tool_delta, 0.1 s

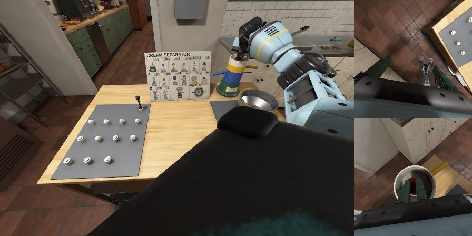R 384 280 761, 30 74 60, 89 2 -46, 15. L -566 214 -42, 0 100 0, 77 0 64, 110. Base. Head -40 48. Camera 1375, 0 74 67, 100 0 0

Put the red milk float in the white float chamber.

R492501508500500500495 L500500500
